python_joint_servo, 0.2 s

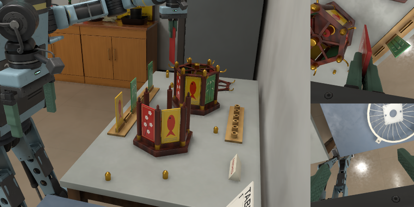R joints -17 128 27 105 121 -77 29, 412 -381 371, 0 0 -100, 0 -100 0, 110. L joints 108 55 -78 70 89 -109 -45, 510 462 381, 0 -1 -100, -86 -50 0, 4. Torso joints 509. Base. Camera 837 -898 690, -26 87 -42, 96 29 0
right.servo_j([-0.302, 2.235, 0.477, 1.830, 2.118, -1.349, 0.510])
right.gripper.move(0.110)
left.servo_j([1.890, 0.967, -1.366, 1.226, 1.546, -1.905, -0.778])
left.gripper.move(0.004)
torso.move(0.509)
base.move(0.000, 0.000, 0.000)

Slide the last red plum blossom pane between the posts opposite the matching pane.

right.servo_j([-0.300, 2.234, 0.477, 1.831, 2.118, -1.350, 0.511])
left.servo_j([1.874, 0.796, -1.368, 1.029, 1.502, -1.871, -0.697])
left.gripper.move(0.000)
